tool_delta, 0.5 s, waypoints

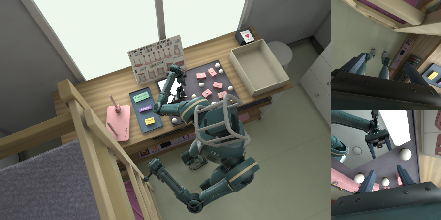R 42 1709 1013, 31 95 10, -11 -7 99, 60. L -135 1577 289, 0 100 0, -54 0 84, 110. Base. Camera 1800, -5 91 41, 100 6 0

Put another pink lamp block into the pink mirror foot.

R380559566506446495500 L500500500 B500500500
